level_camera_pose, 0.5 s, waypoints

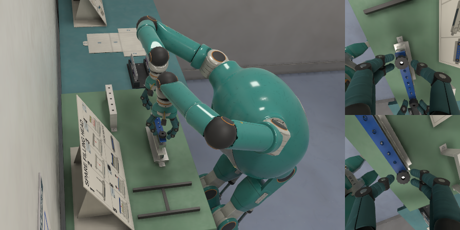R 22 1061 1277, 0 100 -1, -96 0 27, 34, tips 0 -26 146, 12 25 147, -12 25 146. L 52 1062 1125, 0 100 0, -100 0 8, 34, tips 0 26 145, 12 -25 147, -12 -25 147. Base. Camera 1202, 6 65 76, 100 -8 0
R505765569500600499404500527034t500500500i500500500m500500500 L513765531500600500400500508034t500500500i500500500m500500500 B500500500

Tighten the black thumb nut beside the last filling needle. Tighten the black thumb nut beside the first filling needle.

R505765570501600500430500428033m500499500 L513765531500600500446500416035
